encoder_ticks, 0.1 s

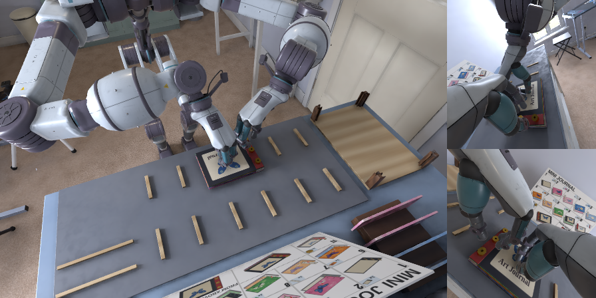R joints 112 28 -78 112 45 -90 74, 729 60 848, 0 0 -100, 100 10 0, 0, tips 21 49 152, 33 69 154, 8 68 153. L joints 100 55 -59 108 95 -63 -23, 719 155 875, 4 -10 -99, -36 93 -11, 21, tips 22 -37 154, 33 -78 154, 9 -79 154. Torso joints 292. Base. Camera 1129 -100 1449, -56 23 -80, 41 91 -3
3318,2361,1161,3325,2556,1026,2890,0,21,49,152,33,69,154,8,68,153,3189,2675,1375,3276,3130,1330,1783,21,22,-37,154,33,-78,154,9,-79,154,292,0,0,2048

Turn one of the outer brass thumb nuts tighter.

3311,2360,1152,3320,2549,1030,2889,0,22,51,151,33,68,154,8,68,153,3181,2702,1370,3328,3069,1359,1895,21,22,-37,153,33,-79,154,9,-79,154,292,0,0,2048
